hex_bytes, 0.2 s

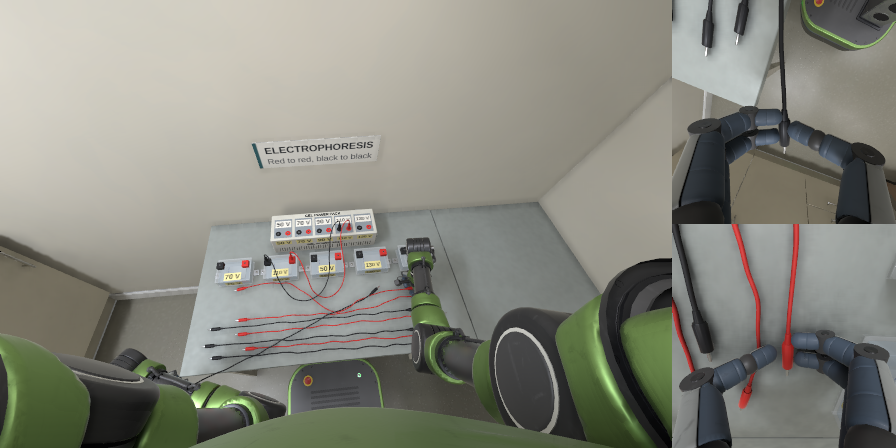R 289 969 326, -1 100 2, -24 -2 97, 15, tips 0 -16 129, 12 16 131, -12 17 132. L -468 898 -11, -4 100 9, 37 10 -92, 6, tips 0 12 128, 12 -10 131, -12 -11 131. Base. Camera 1790, 0 84 55, 100 0 0

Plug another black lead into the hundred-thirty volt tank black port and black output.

7FA8128048027FF82AE3B8008008008008008008007F07FB800800800800800800FFF800800800800800800800800800800800800
